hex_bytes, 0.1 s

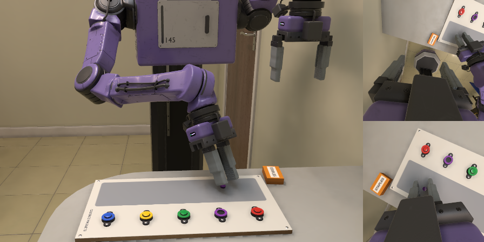R 96 349 629, 32 86 -39, -77 0 -64, 24. L 256 149 725, 0 100 0, -99 0 -17, 94. Camera 379, 0 33 94, 100 0 0

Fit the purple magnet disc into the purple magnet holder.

7F4802814800800800BEB800801800800800800000
